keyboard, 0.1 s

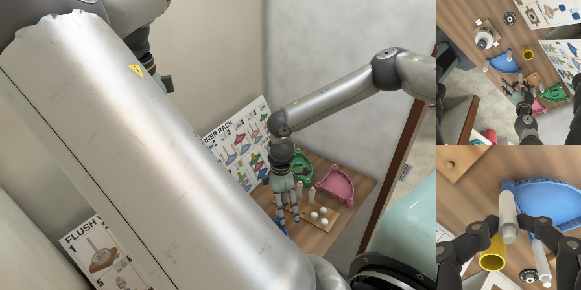R 113 784 614, 0 100 0, 22 0 -98, 13, tips 0 -16 144, 23 87 141, 0 14 146, -23 87 141. L -174 381 507, 1 100 -1, -10 1 100, 126, tips 0 76 145, 23 -74 147, 0 -74 147, -23 -74 147. Base. Camera 916, -8 64 76, 99 12 0

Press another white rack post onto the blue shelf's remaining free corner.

R> x13
